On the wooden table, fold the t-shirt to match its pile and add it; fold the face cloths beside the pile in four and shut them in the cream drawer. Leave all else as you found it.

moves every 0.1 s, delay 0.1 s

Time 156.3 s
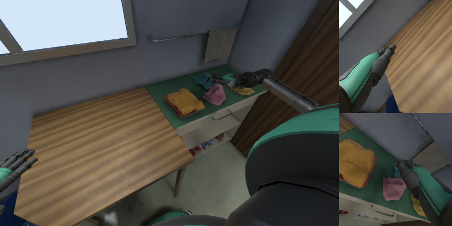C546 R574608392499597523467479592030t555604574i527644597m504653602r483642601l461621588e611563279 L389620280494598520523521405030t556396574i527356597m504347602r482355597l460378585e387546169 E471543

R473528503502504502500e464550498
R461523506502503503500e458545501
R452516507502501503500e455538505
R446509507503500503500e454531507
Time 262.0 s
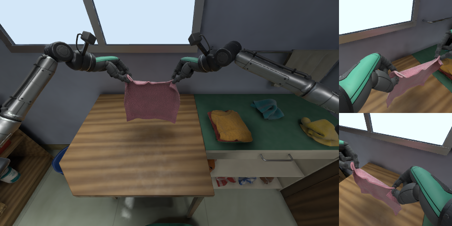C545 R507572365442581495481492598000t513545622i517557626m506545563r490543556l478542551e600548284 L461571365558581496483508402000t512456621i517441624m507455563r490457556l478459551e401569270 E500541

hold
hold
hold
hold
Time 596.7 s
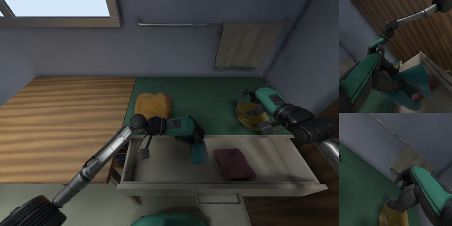C548 R576591340491582557486442581032t515514624i515579625m506544574r490540566l479540559e609583214 L530607308564577499423564500007t516470625i521447627m505448627r488454621l472451609e427598249 E500541

L524512500500500499500
L523512500500500498500
L522513500e513500505
L521515500500500498500e509498508
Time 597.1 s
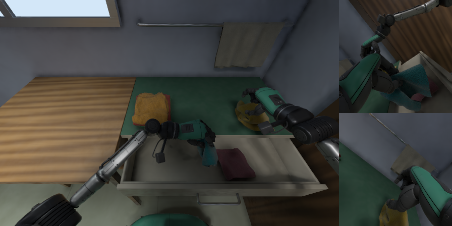C548 R576591340491582557486442581032t515514624i515579625m506544574r490540566l479540559e609583214 L539612308565576500424565500007t516469625i521447627m505448627r488454621l472451609e435600250 E500541

L521516501e513499506
L521518501500500498500e519501502
L521519501
L519522502500500498500
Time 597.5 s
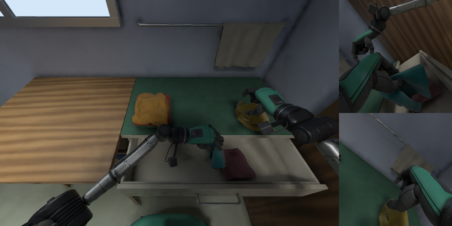C548 R576591340491582557486442581032t515514624i515579625m506544574r490540566l479540559e609583214 L550620308568574499426568500007t516469625i521446627m505448627r488454621l472451609e441599252 E500541

L516523502500501498500
L512524502500501498500
L504524502501500498500
L496524502
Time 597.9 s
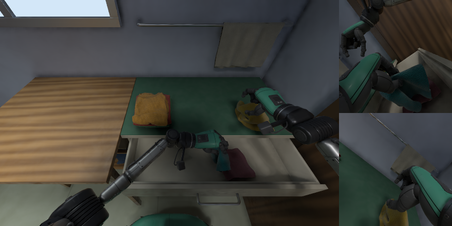C548 R576591340491582557486442581032t515514624i515579625m506544574r490540566l479540559e609583214 L557630309570572498428570501007t516469625i521446627m505448627r488454621l472451609e451599253 E500541

L489521501
L483518502500500501500
L477513502500500502500
L473509501500500502500
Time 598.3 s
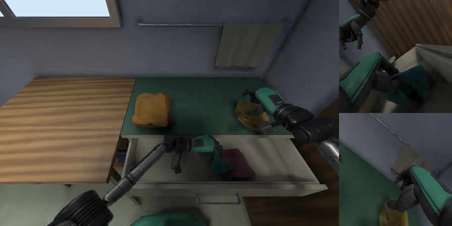C548 R576591340491582557487442581032t515514624i515579625m506544574r490540566l479540559e609583214 L553639310570571499429570501007t517469625i521446627m505448627r488454621l472451609e452600252 E500541

L473508500500500503500
L474509500500500504500
L475510500500500506500
L477512500500500507500
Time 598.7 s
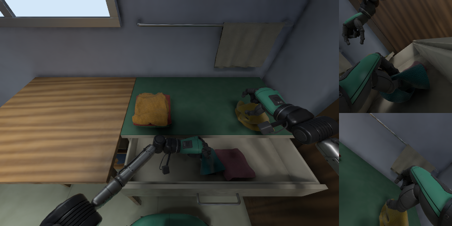C548 R576591340491582557486442581032t515514624i515579625m506544574r490540566l479540559e609583214 L542644311567574499426567501007t517469625i521446627m505448627r488454621l472451609e445601250 E500541

L482511500499500506500e486498502
L488508500500500504500m500514492
L494504500500500502500
hold
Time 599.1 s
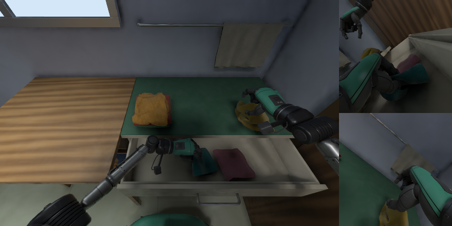C548 R576591340491582557486442581032t515514624i515579625m506544574r490540566l479540559e609583214 L533648311561580500420561501007t517470625i521447627m506448627r488455621l472451609e439600250 E500541

hold
hold
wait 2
L497501500500500502500
L494503500500500504500
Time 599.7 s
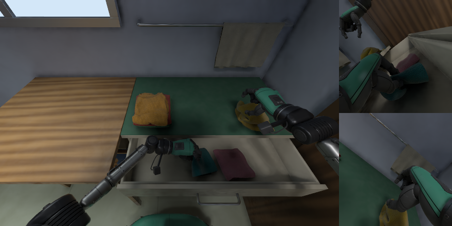C548 R576591340491582557486442581032t515514624i515579625m506544574r490540566l479540559e609583214 L533649311560580499420560501007t517470625i521447626m509449627r488454621l472451609e439600250 E500541

L491506500500501505500
L491507500500501506500
L492508500500500507500
L493508500501500507500
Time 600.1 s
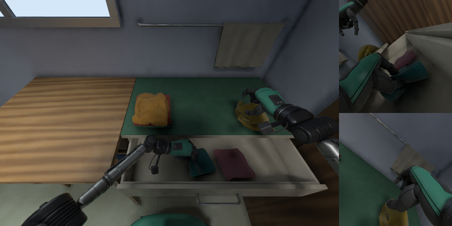C548 R576591340491582557486442581032t515514624i515579625m506544574r490540566l479540559e609583214 L530651311554584499416554501007t517470626i521447626m508449626r488455621l472451609e437600250 E500541

L494510500500500508500
L496510500500500508500
L498509500500500507500
L499507500500500506500
